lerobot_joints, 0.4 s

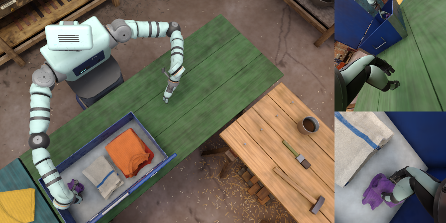R joints 87 59 -82 35 132 -97 23, 599 -458 37, -62 0 -79, 79 0 -62, 25, tips 13 21 104, 18 58 105, 3 59 105. L joints 40 71 -21 113 111 -77 2, 492 249 73, 0 0 -100, -51 86 0, 24, tips 13 -21 104, 18 -58 106, 3 -58 105. Torso joints 159. Base. Camera 897 -112 1470, -23 21 -95, 63 78 2
{"right_j1.pos": 87.0, "right_j2.pos": 59.3, "right_j3.pos": -82.1, "right_j4.pos": 35.2, "right_j5.pos": 131.9, "right_j6.pos": -97.2, "right_j7.pos": 23.0, "right_grip.pos": 31, "right_thumb_x.pos": 13.0, "right_thumb_y.pos": 20.7, "right_thumb_z.pos": 103.7, "right_index_x.pos": 17.8, "right_index_y.pos": 57.6, "right_index_z.pos": 104.6, "right_middle_x.pos": 3.3, "right_middle_y.pos": 58.6, "right_middle_z.pos": 104.5, "left_j1.pos": 40.2, "left_j2.pos": 71.1, "left_j3.pos": -20.8, "left_j4.pos": 113.3, "left_j5.pos": 110.9, "left_j6.pos": -77.5, "left_j7.pos": 1.8, "left_grip.pos": 30, "left_thumb_x.pos": 12.6, "left_thumb_y.pos": -21.1, "left_thumb_z.pos": 104.2, "left_index_x.pos": 18.2, "left_index_y.pos": -57.7, "left_index_z.pos": 105.8, "left_middle_x.pos": 3.5, "left_middle_y.pos": -58.1, "left_middle_z.pos": 105.0, "t1.pos": 158.8, "forward.pos": 0.0, "left.pos": 0.0, "turn_left.pos": 0.0}

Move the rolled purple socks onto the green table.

{"right_j1.pos": 88.6, "right_j2.pos": 49.8, "right_j3.pos": -81.3, "right_j4.pos": 16.4, "right_j5.pos": 134.2, "right_j6.pos": -104.8, "right_j7.pos": 17.5, "right_grip.pos": 0, "right_thumb_x.pos": 13.6, "right_thumb_y.pos": 34.6, "right_thumb_z.pos": 100.9, "right_index_x.pos": 17.8, "right_index_y.pos": 48.3, "right_index_z.pos": 103.2, "right_middle_x.pos": 3.3, "right_middle_y.pos": 52.0, "right_middle_z.pos": 103.5, "left_j1.pos": 40.6, "left_j2.pos": 71.8, "left_j3.pos": -20.4, "left_j4.pos": 113.8, "left_j5.pos": 111.4, "left_j6.pos": -77.6, "left_j7.pos": 2.3, "left_grip.pos": 30, "left_thumb_x.pos": 12.5, "left_thumb_y.pos": -20.9, "left_thumb_z.pos": 104.2, "left_index_x.pos": 18.1, "left_index_y.pos": -57.6, "left_index_z.pos": 105.7, "left_middle_x.pos": 3.5, "left_middle_y.pos": -58.2, "left_middle_z.pos": 105.3, "t1.pos": 155.2, "forward.pos": 0.1, "left.pos": 0.1, "turn_left.pos": 0.0}
